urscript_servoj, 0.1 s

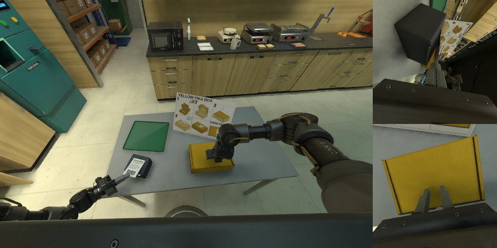R joints 66 27 -104 110 -67 -46 -17, 448 -165 117, 31 2 -95, 8 -100 0, 26. L joints 22 58 -107 82 55 33 -25, 352 319 100, 59 -79 -16, 21 -5 98, 0. Torso joints 920. Base. Camera 127 -1 811, 64 -1 -77, -2 -100 0
servoj([1.1564, 0.4668, -1.8185, 1.9129, -1.1741, -0.8015, -0.2935]) # right
rq_move(195) # right
servoj([0.3803, 1.0171, -1.8718, 1.4230, 0.9635, 0.5833, -0.4358]) # left
rq_move(254) # left
set_torso([0.920])
set_base([0.000, 0.000, 0.0000])

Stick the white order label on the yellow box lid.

servoj([1.2289, 0.4858, -1.7756, 1.8725, -1.1871, -0.7169, -0.3493]) # right
servoj([0.4522, 1.0771, -1.9223, 1.5379, 0.9317, 0.5463, -0.4708]) # left
set_torso([0.922])
set_base([0.000, 0.000, -0.0002])
